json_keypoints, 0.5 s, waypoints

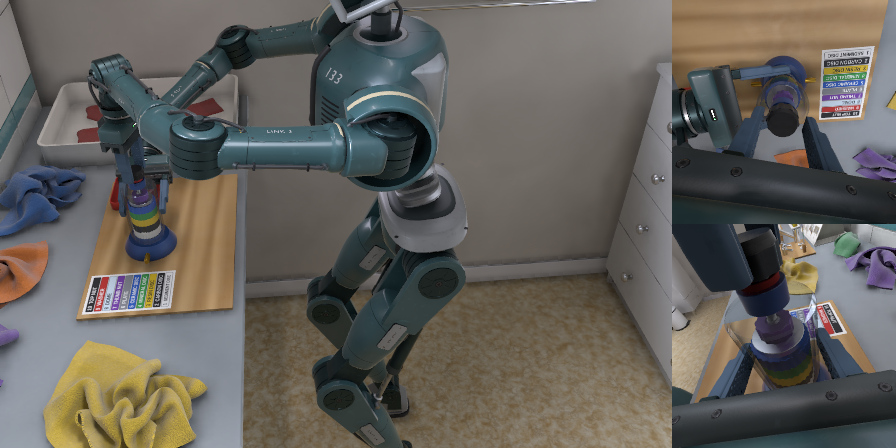R 521 28 109, 0 94 -35, 100 0 0, 70. L 521 30 206, 0 0 -100, 30 95 0, 45. Base. Camera 212 1245 1003, -6 -78 -62, -100 9 -2
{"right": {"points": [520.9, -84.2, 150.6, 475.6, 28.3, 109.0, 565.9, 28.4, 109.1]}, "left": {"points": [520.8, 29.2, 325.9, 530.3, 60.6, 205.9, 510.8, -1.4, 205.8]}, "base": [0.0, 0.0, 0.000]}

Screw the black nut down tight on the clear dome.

{"right": {"points": [520.8, -84.8, 148.1, 479.2, 27.9, 107.1, 561.9, 28.0, 106.8]}, "left": {"points": [520.4, 28.9, 325.9, 496.3, 51.1, 206.0, 543.6, 6.6, 205.8]}}
